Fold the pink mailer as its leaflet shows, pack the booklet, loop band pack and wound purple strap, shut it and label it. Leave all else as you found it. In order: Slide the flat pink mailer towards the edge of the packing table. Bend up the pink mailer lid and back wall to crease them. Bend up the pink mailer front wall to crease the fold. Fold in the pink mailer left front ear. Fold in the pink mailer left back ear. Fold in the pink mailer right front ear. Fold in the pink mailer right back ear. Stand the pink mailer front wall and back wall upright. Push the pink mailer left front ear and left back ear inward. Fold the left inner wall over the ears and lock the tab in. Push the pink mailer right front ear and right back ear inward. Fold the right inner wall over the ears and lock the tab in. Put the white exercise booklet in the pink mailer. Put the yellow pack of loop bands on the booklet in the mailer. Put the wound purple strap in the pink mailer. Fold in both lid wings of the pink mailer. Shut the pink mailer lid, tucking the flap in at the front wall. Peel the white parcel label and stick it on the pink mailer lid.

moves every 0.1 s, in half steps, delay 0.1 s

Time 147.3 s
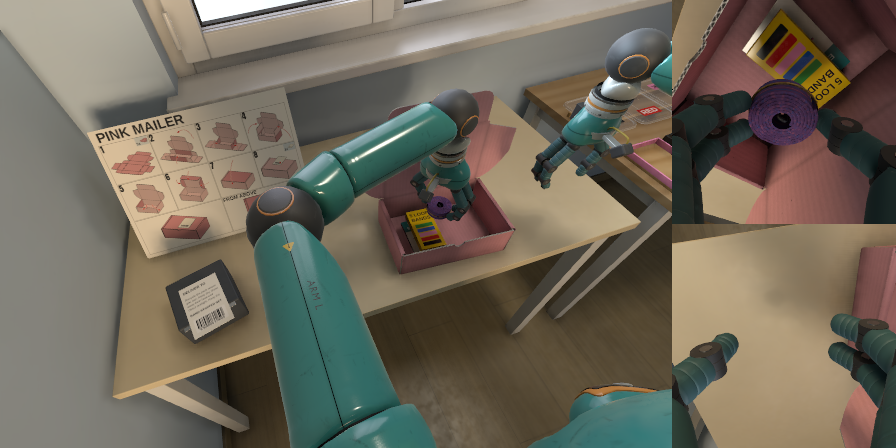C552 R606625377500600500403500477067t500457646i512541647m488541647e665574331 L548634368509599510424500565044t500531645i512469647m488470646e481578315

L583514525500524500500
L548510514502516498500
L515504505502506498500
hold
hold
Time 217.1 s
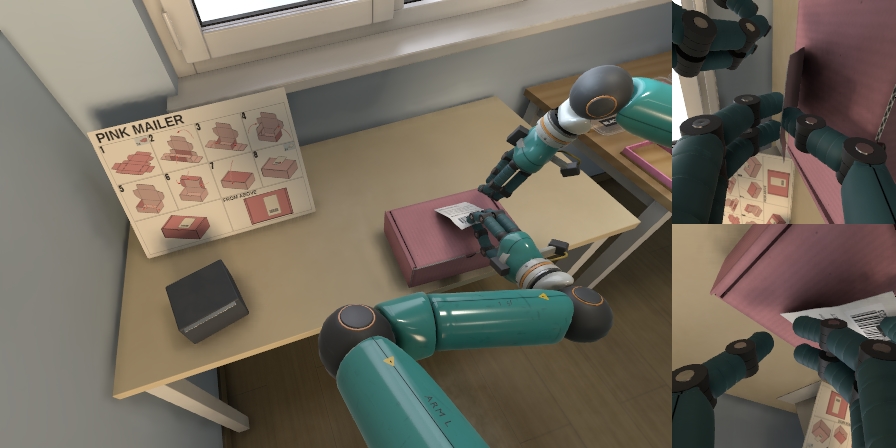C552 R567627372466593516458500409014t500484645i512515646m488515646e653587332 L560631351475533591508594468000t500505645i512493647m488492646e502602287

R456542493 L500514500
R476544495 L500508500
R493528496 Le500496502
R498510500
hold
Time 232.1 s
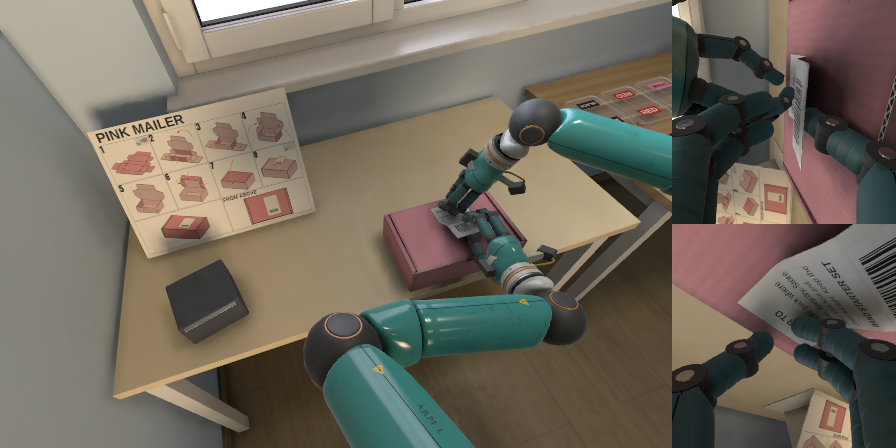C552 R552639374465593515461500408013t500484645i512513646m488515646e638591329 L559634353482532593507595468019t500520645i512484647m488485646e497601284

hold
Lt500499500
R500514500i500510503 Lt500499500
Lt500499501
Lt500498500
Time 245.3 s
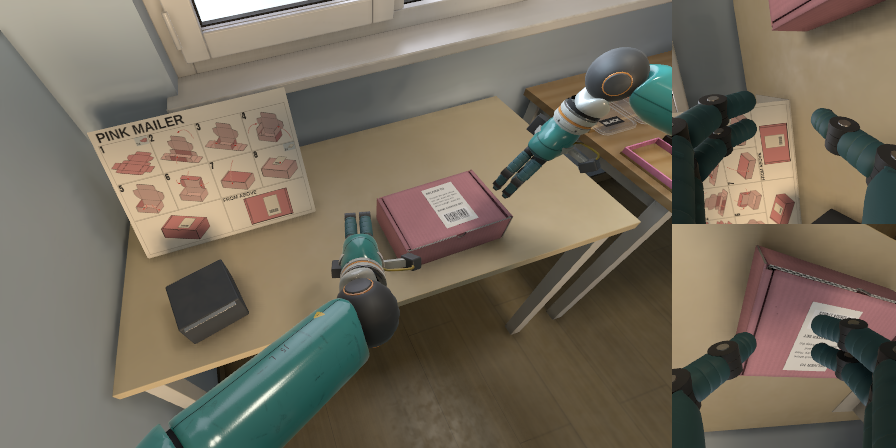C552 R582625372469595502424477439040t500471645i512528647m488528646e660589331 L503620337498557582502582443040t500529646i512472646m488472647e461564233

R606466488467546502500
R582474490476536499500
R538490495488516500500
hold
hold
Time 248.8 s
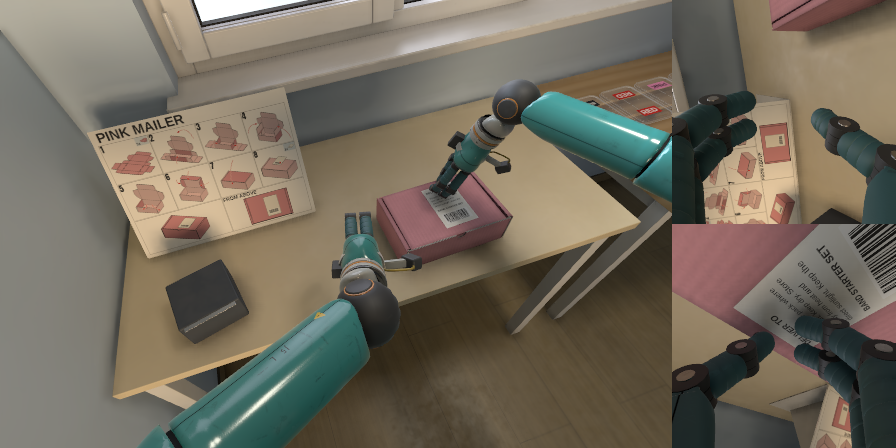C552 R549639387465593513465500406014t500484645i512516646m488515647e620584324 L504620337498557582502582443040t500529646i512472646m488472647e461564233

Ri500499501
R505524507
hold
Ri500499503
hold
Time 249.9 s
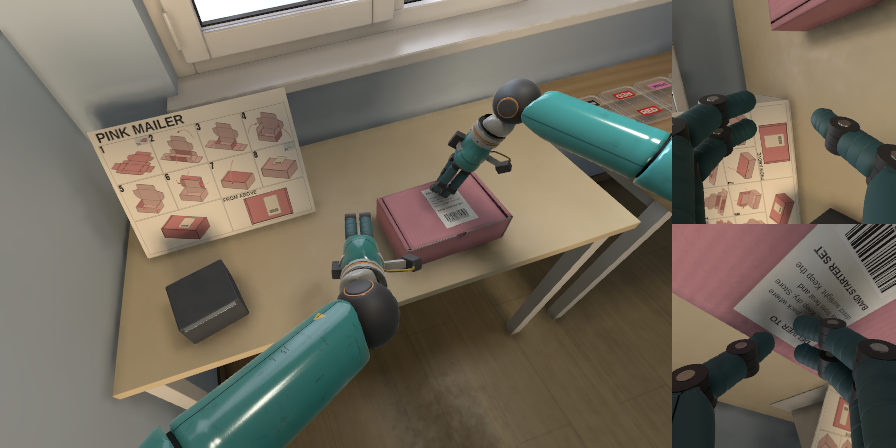C552 R550638387466593512464499407014t500484645i512515648m488515647e619584324 L503621337498558582502582442040t500529646i512472646m488472647e461564233

R551458488487520502500i500514499e580504530
R579458481480532500500i500509498e598504532
R596462478474540499500i500503498
R607468474470542498500
R611466473467544500500t500499500
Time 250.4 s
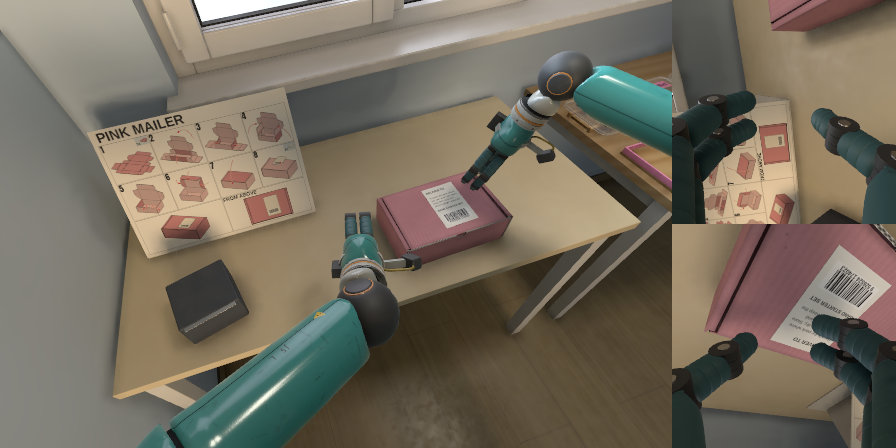C552 R569629383469595506440485421039t500472645i512528647m488527647e640585331 L504620337498558582502582443040t500529646i512472646m488472647e461564233

R614466472467546500500
R614464472467546500500
R616466472467546500500
R607468474469544500500
R566480485480528498500
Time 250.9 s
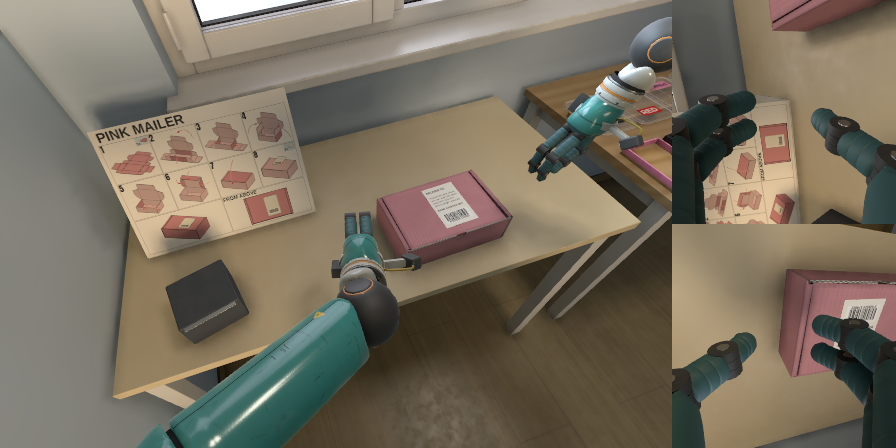C552 R599619375468595492414468460040t500471645i512528647m488528647e667587331 L504620337498557582502582443040t500529646i512472646m488472647e461564233

R524492494
hold
hold
hold
hold
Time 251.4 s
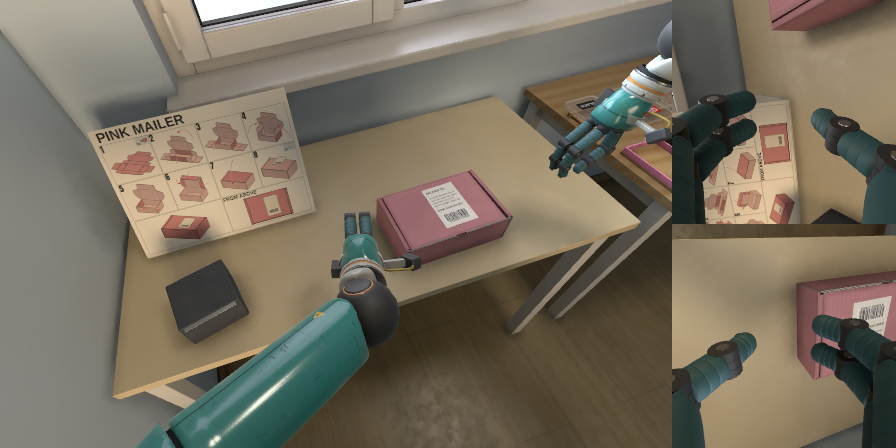C552 R605618374469594489411467469040t500471645i512528647m488528647e673587330 L503620337498558582502582443040t500529646i512472646m488472647e461564233

hold
hold
hold
hold
hold
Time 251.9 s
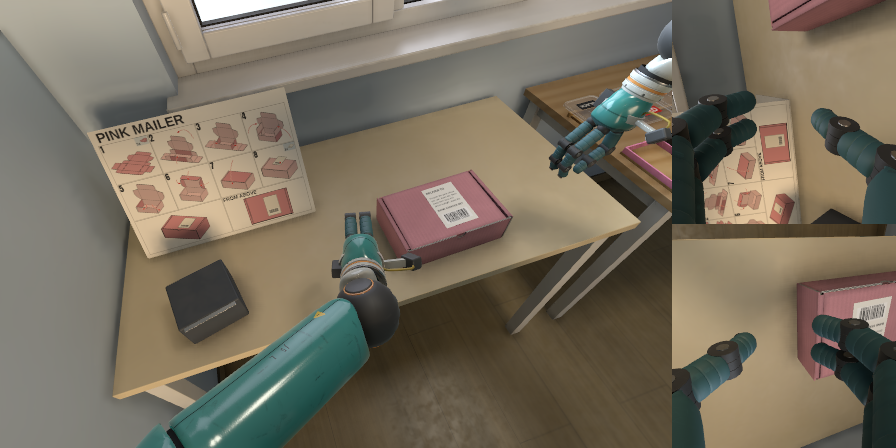C552 R605618374469594489411467469040t500471645i512528647m488528647e673587330 L504620337498558582502582443040t500529646i512472646m488472647e461564233

done
